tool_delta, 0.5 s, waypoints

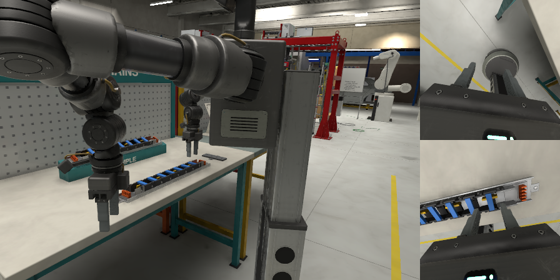R -76 384 1299, 0 100 -1, 56 1 83, 45. L -223 331 562, 0 100 0, -6 0 100, 62. Base. Camera 476, 1 23 97, 100 -4 0

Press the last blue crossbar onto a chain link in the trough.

R501499454499500500565 L500500500500500500547
